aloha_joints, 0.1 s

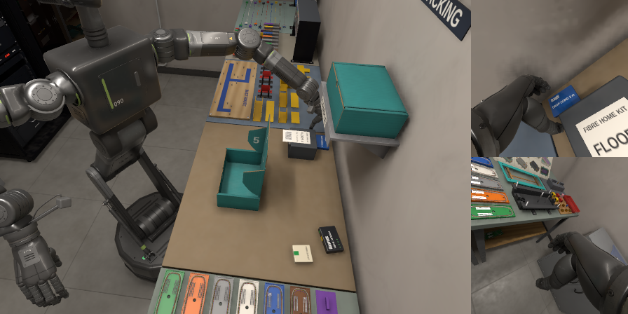R joints 44 105 -65 126 49 -47 69, 336 -475 993, 0 0 -100, 92 -39 0, 76, tips 15 1 124, 21 92 126, 4 93 126, -13 93 122, -27 94 107. L joints 85 55 -116 51 85 -31 35, 581 573 905, 0 0 -100, -89 -46 0, 84, tips 14 3 124, 21 -97 125, 4 -96 125, -13 -97 122, -28 -98 106. Torso joints 370. Base. Camera 839 -429 1733, -41 56 -72, 79 61 2
[1.481, 0.967, -2.026, 0.890, 1.486, -0.547, 0.619, 0.88, 0.014, 0.003, 0.124, 0.021, -0.097, 0.125, 0.004, -0.096, 0.125, -0.013, -0.097, 0.122, -0.028, -0.098, 0.106, 0.765, 1.831, -1.136, 2.199, 0.859, -0.815, 1.204, 0.79, 0.015, 0.001, 0.124, 0.021, 0.092, 0.126, 0.004, 0.093, 0.126, -0.013, 0.093, 0.122, -0.027, 0.094, 0.107, 0.370, 0.000, 0.000, 0.000]

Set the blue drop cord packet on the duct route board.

[1.417, 0.935, -2.012, 0.836, 1.496, -0.508, 0.623, 0.88, 0.015, 0.003, 0.124, 0.021, -0.096, 0.125, 0.004, -0.097, 0.125, -0.013, -0.097, 0.122, -0.027, -0.097, 0.106, 0.765, 1.831, -1.136, 2.199, 0.859, -0.815, 1.203, 0.79, 0.015, 0.001, 0.124, 0.021, 0.092, 0.125, 0.004, 0.093, 0.126, -0.013, 0.092, 0.122, -0.027, 0.093, 0.107, 0.370, 0.000, 0.000, 0.000]
